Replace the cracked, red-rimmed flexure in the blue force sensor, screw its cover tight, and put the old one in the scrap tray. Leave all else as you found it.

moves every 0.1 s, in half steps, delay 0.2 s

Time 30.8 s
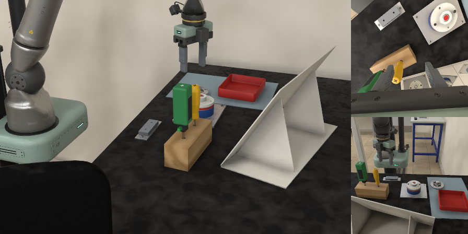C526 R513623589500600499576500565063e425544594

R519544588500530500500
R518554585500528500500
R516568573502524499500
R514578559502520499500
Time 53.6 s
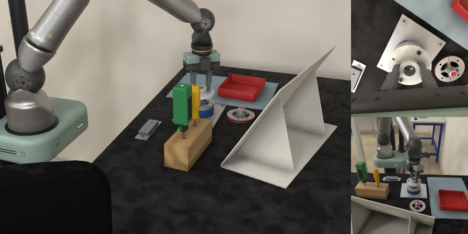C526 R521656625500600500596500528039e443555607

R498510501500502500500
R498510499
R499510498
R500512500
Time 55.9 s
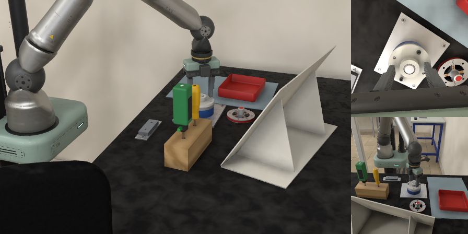C526 R521659625500600500596500527061e444556607

R479416460501488498500
R467434435503482495511
R458452419502478493500
R453466414502476493512
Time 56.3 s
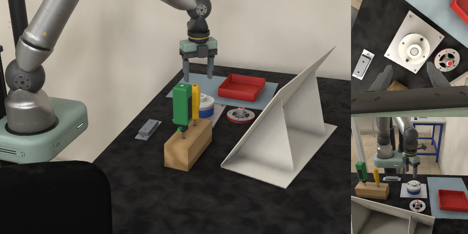C526 R516641616502600502594497535080e432548602

R452472410503476495500
R453472408503476495511
R454472410503476495500
R454470410505476494506
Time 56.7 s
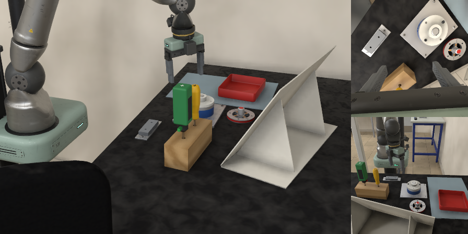C526 R507635599506600504586492550103e421543597

R463470407505476494500
R472470402505476494500
R482472401505474496500
R492472398505474496500
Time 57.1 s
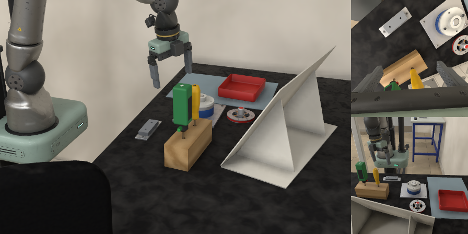C526 R497627576511599510573486567109e408539592

R496474399505476496500
R496472397505476494500
R498472398505476494500
R499474400505476496500
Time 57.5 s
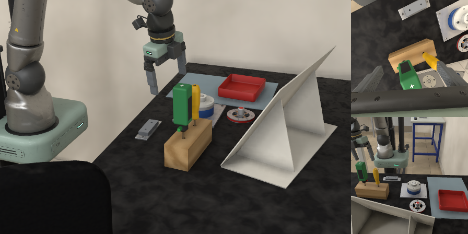C526 R495621553512598516558480579109e412541585

R498486404506476498500
R499506415505480496500
R498542440503486497500
R498576467502492499500
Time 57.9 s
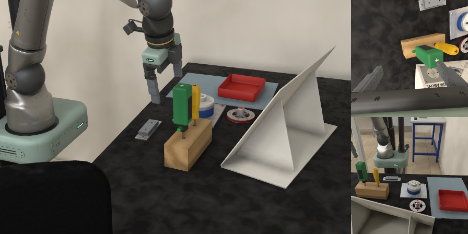C526 R495618531511597523543475587109e419545575

R500596487
R501604496
R500604500
R500598500
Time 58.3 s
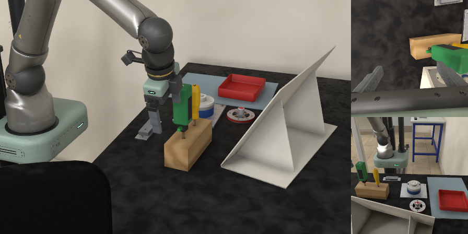C526 R494638527510596524539474588109e425550568

R500574500
R500548500
R499524502
hold
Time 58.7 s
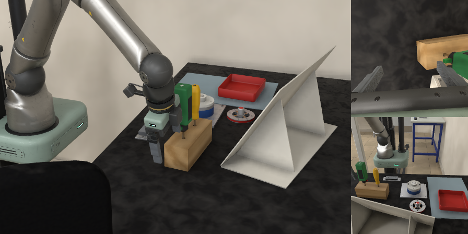C526 R494654527510596524540474588109e429553565

R500500500
hold
R501500502
R505500509500498500500
R509500516
